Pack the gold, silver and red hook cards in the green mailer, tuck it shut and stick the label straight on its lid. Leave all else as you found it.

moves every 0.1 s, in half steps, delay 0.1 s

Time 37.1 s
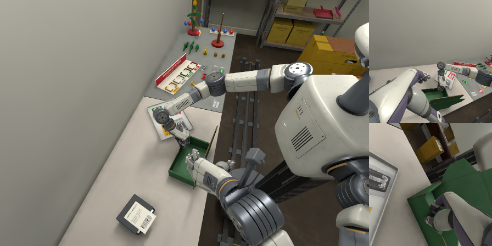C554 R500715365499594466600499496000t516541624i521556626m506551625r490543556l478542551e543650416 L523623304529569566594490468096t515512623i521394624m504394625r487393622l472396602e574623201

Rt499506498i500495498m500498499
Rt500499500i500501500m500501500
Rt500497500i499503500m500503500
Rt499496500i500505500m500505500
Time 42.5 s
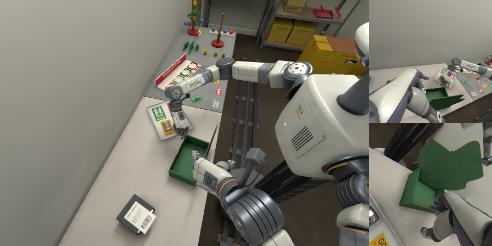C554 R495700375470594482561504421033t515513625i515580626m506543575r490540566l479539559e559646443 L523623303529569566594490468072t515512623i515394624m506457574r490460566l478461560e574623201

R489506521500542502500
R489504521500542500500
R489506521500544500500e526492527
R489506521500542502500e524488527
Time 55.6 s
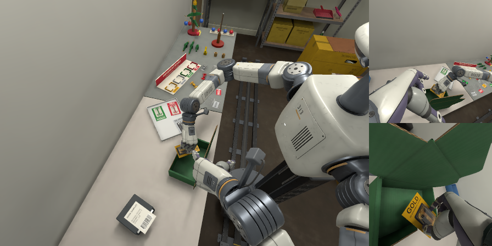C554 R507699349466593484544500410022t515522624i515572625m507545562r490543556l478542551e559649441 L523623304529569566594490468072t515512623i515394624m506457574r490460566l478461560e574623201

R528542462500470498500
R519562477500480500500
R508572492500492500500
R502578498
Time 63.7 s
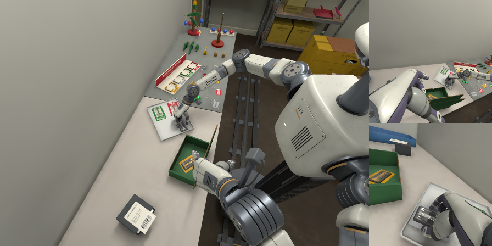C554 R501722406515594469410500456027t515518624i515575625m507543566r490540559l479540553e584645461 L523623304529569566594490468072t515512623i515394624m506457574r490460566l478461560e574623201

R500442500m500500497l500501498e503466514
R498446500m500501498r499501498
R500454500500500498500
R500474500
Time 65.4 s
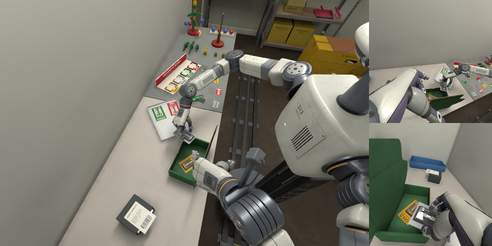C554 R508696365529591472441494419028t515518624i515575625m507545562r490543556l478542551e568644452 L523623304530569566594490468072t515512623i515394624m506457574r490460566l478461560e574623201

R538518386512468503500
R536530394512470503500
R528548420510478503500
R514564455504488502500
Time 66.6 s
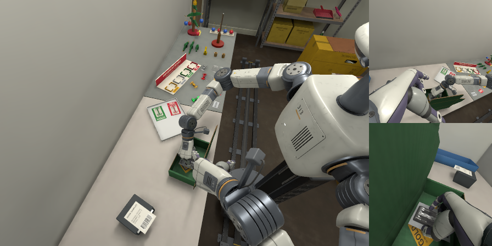C554 R515721344532594486460500408028t515518624i515575625m507545562r490543556l478542551e558657434 L523623303529569566594490468072t515512623i515394624m506457574r490460566l478461560e574623201

hold
Rt501506499i500495499
Rt499500500i500499500
Rt500498500i500502500
Rt500496500i500504500
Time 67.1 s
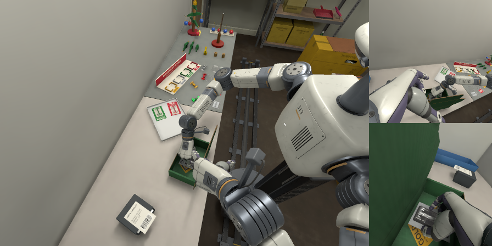C554 R515721344532594486460500408029t515517624i515575625m507545562r490543556l478542551e558657434 L523623303529569566594490468072t515512623i515394624m506457574r490460566l478461560e574623201

Ri500504500
Rt500497500m500499504r500498504l501498502
Rt500499500m500498507r500499504l501498503
Rm500499508r500498507l501498506
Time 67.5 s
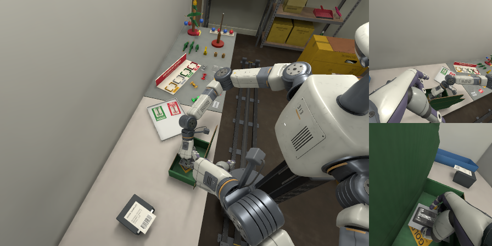C554 R515721344532594486460500408034t515513624i515579625m507544565r490542558l478541552e558657434 L523623303529569566594490468072t515512623i515394624m506457574r490460566l478461560e574623201

R500484500m500500506
R500458500i500501500m500500505r500500503
R498424502r500500502l500500502
R498398504r500500502l500500502
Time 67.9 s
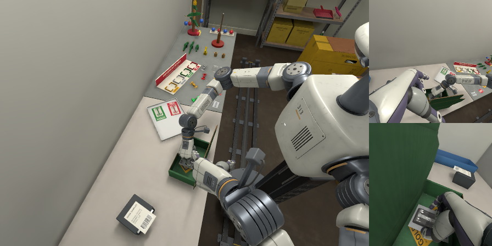C554 R515716344532594486460500408034t515513624i515580625m507543573r490541563l479539558e558654436 L523623303529569566594490468072t515512623i515394624m506457574r490460566l478461560e574623201

R491404527500506502500e500448538
R484434565502514502500r500499501
R474472600502522504500
R469494618502526504500r500500501
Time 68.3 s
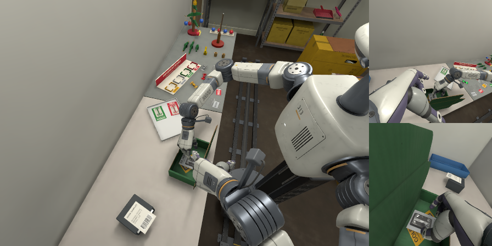C554 R513701351529595485455500411034t515513624i515580625m507543574r490540565l479539559e561646445 L523623303529569566594490468072t515512623i515394624m506457574r490460566l478461560e574624201

R467506620502528504500
R467512618504526504500
R465512618504528506500
R466514616506528504500e544476538
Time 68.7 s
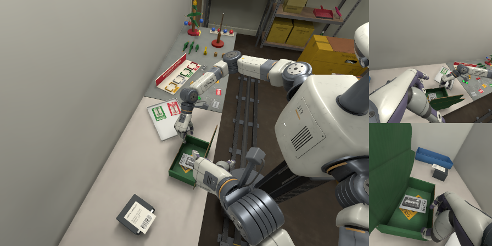C554 R507701375523596482439500421034t515513624i515580625m507543574r490540566l479539559e572642456 L523623304529569566594490468072t515512623i515394624m506457574r490460566l478461560e574624201

R464514616506530504500e540476532
R464516616506528504500e536480526
R464518616506530506500e535486522
R466520616506530506500e529488518
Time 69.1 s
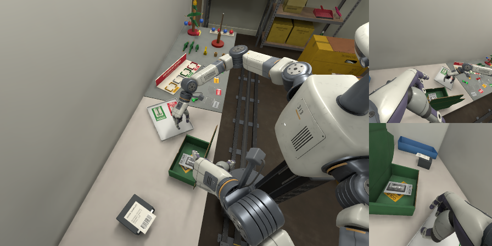C554 R500704397517597482425501434034t515513624i515580625m507543574r490540566l479539559e579638461 L523623304529569566594490468072t515512623i515394624m506457574r490460566l478461560e574623201

R466520614506530506500
R466522616508532506500
R464524614508532506500
R464524612508532506500
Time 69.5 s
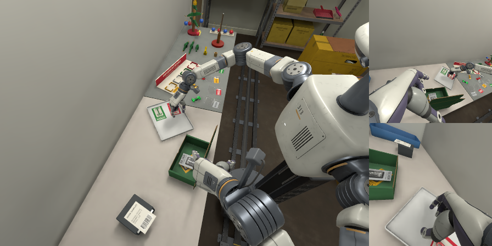C554 R493708420510598484413501452034t515513624i515580625m507543574r490540566l479539559e584637463 L523623303529569566594490468072t515512623i515394624m506457574r490460566l478461560e574623201

R469522598506528504500
R476518575506522504500
R483512549504514502500
R491506523
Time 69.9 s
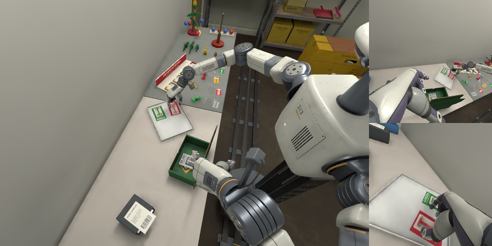C554 R487712438505599486405500468034t515513624i515580625m507543574r490540566l479539559e584638463 L523623304529569566594490468072t515512623i515394624m506457574r490460566l478461560e574623201

R498502506502502500500
hold
hold
R502518500
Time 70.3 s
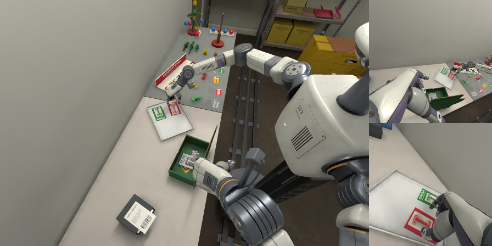C554 R487713440504599487405500469034t515513624i515580625m507543574r490540566l479539559e584638463 L523623303529569566594490468072t515512623i515394624m506457574r490460566l478461560e574623201

R502536502
R502548502
R498546504e489518489
R500542500e487518489
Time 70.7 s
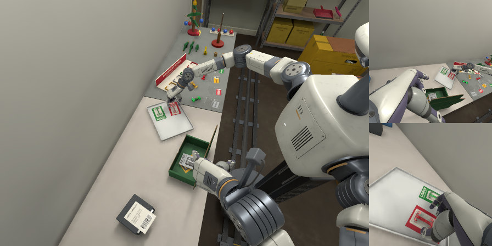C554 R487719440504599487405500469034t515513624i515580625m507543574r490540566l479539559e582642461 L523623304529569566594490468072t515512623i515394624m506457574r490460566l478461560e574623201

R500536500e491514490
R500522500
R500508500
hold
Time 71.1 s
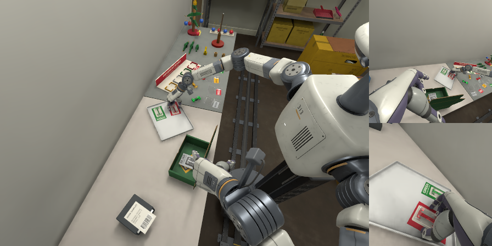C554 R487725441505599487405500469034t515513624i515580625m507543574r490540566l479539559e581644460 L523623303529569566594490468072t515512623i515394624m506457574r490460566l478461560e574623201

hold
Rt500512500i500488500
Rt500504500i500496500r500500499
Rt501507499i501494499m500500498r500500498l500500498
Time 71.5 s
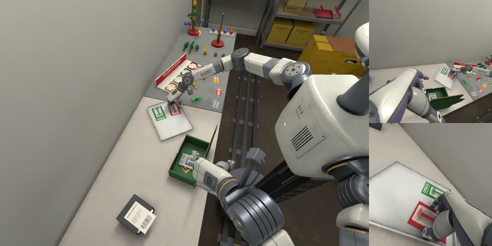C554 R487725441504599487405500469024t515519625i515574625m507543574r490540566l479539559e581644460 L523623303529569566594490468072t515512623i515394624m506457574r490460566l478461560e574623201

Rt501508499i501493499m500500497r500500497
Rt501509499i501491499m500500497r500500497l501500497
Rt500509499i500491499m500500497r500500497
Rt500511498i500490498m500500497r500500497l501501498
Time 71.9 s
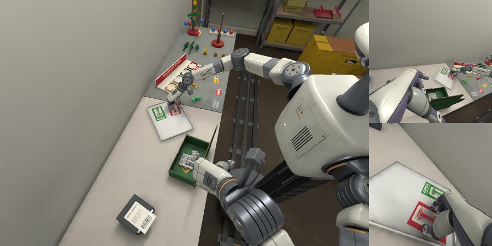C554 R487725441504599487405500469022t515521624i516572625m507543570r490540562l479539556e581644460 L523623303529569566594490468072t515512623i515394624m506457574r490460566l478461560e574623201

Ri501489498m500500497r500500497l500500498
R500490500t501512498m500500497r500500497l500500498
R500472500m500500497l500500498
R500454500m500500497r500501497l500501498
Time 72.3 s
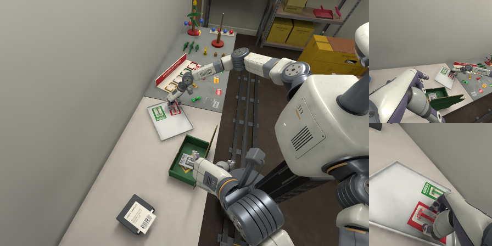C554 R487723441504599487405500469021t515522624i515572625m507543566r490540559l479540554e582643461 L523623304529569566594490468072t515512623i515394624m506457574r490460566l478461560e574623201

R500444500
R500442500t501511498m500501498l500501498
R500448500m500501498r499501499
R500464500
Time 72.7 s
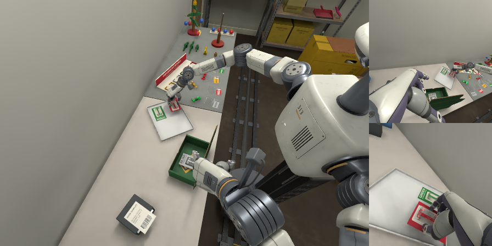C554 R487713441504599487405500469021t515522624i515572625m507544564r490541557l478541551e584638463 L523623303529569566594490468072t515512623i515394624m506457574r490460566l478461560e574623201

R500482500498500500500
Rr500502499l500501500
hold
hold
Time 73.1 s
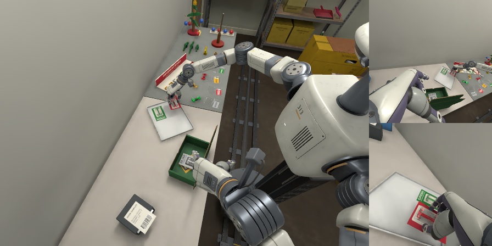C554 R487710441504599486405500469022t515522624i515572625m507544563r490543556l478542551e585637464 L523623304529569566594490468072t515512623i515394624m506457574r490460566l478461560e574623201

R503496486500492500500
R506492470500480500500
R509486451500468500500
R513484441500462500500
R516482435500460500500
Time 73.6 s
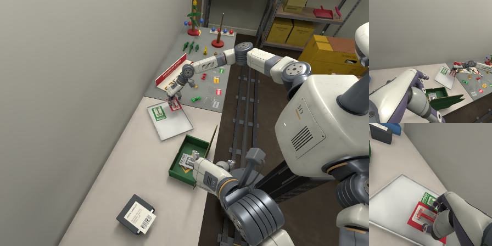C554 R489708434506599487410500456022t515522624i515572625m507544563r490543556l478542551e583638463 L523623304529569566594490468072t515512623i515394624m506457574r490460566l478461560e574623201

R516482435500458500500e484498493
R518480435500458500500
R518482435500458500500
R520482433500458500500
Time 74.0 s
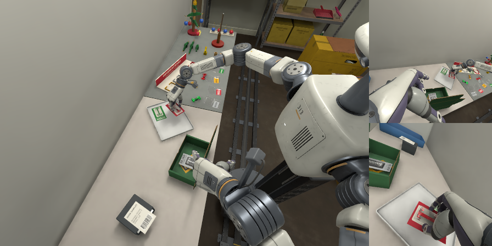C554 R492705422509599490426500433022t515522624i515572625m507544563r490543556l478542551e580638461 L523623304529569566594490468072t515512623i515394624m506457574r490460566l478461560e574623201

R518482435500458500500
R520484433500458498500
R522486431500458498500
R522486431498458500500
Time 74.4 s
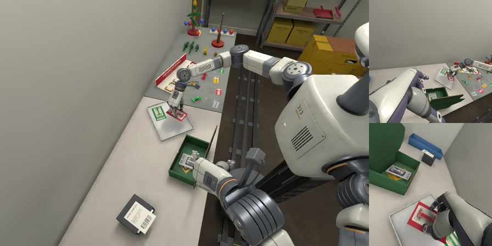C554 R496702409512599493448500415022t515522624i515572625m507544563r490543556l478542551e575639458 L523623304529569566594490468072t515512623i515394624m506457574r490460566l478461560e574623201

R522486433498458500500
R522486429500458500500e465502476
R522488429500460500500
R524490427500460500500
